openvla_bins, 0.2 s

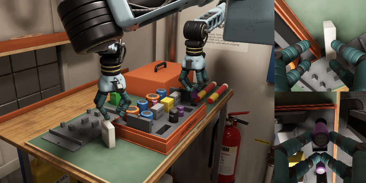R 213 -12 999, 3 93 36, 81 19 -56, 20, tips 19 -17 131, 19 19 131, -19 6 127, -19 -6 127. L -79 67 837, 0 92 38, -93 14 -33, 31, tips 19 24 131, 19 -23 131, -19 -24 131, -19 23 131. Base. Camera 1382, -1 -93 -36

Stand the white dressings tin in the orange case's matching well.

128 130 129 128 127 127 12 128 128 128 128 128 128 128 128 128 128 128 128 122 133 127 126 119 124 71 128 128 128 128 128 128 128 128 128 128 128 128 128 128 128
